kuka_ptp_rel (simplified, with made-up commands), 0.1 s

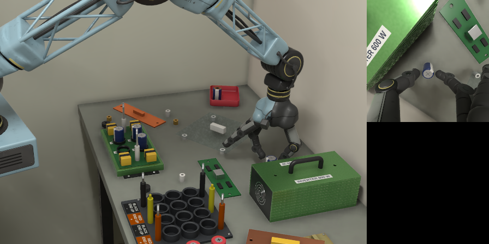R joints 34 52 26 85 -27 49 -118, 788 -230 56, 0 0 -100, -48 88 0, 37, tips 0 -32 176, 30 125 157, 0 29 178, -30 124 157. Torso joints 540. Base. Camera -179 -1329 922, 46 75 -47, 86 -52 2

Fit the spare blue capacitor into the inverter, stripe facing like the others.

PTP_REL {A1 -0.04, A2 0.22, A3 -0.07, A4 0.02, A5 -0.11, A6 -0.20, A7 -0.08}
GRIP(11.4)
